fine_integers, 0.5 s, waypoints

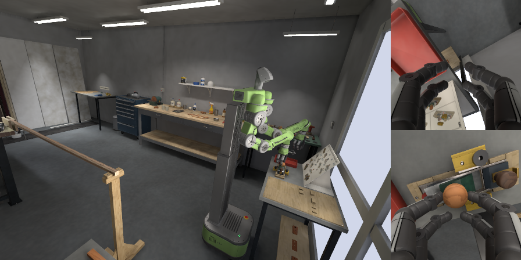R 319 150 71, 0 0 -100, -26 -96 0, 34, tips 18 -25 147, 18 25 146, -18 14 144, -18 -14 144. L 441 476 135, 0 0 -100, 54 84 0, 26, tips 18 21 146, 18 -21 147, -18 -21 147, -18 21 147. Base. Camera 278 -1433 766, -44 84 -32, 87 49 8
31894,14994,7108,31093,-4177,-43,3375,1849,-2516,14665,1842,2459,14633,-1842,1441,14369,-1842,-1435,14374,44118,47609,13472,-8920,-30101,72,2561,1842,2100,14630,1842,-2060,14665,-1842,-2060,14665,-1842,2058,14667,0,0,0

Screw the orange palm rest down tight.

33344,16203,7068,23881,-20376,-15,1895,1864,-1747,14461,1842,1381,14348,-1842,1409,14357,-1842,-1402,14361,44096,47502,13521,-8925,-30115,46,2554,1842,2113,14631,1842,-2095,14675,-1842,-2095,14675,-1842,2092,14676,32,2,5
